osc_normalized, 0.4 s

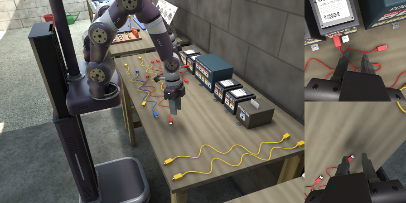R 343 -307 109, 5 -6 -100, -73 -68 0, 32. L 563 179 86, 35 -15 -92, -42 -91 -1, 32. Base. Camera 29 -1123 732, 21 81 -55, 96 -29 -6

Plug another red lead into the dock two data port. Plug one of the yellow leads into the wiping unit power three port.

[-0.065, -0.195, -0.034, -0.006, 0.007, -0.454, 0.32, 0.013, -0.084, -0.012, 0.013, 0.025, -0.293, 0.32, 0.000, 0.000, 0.000]
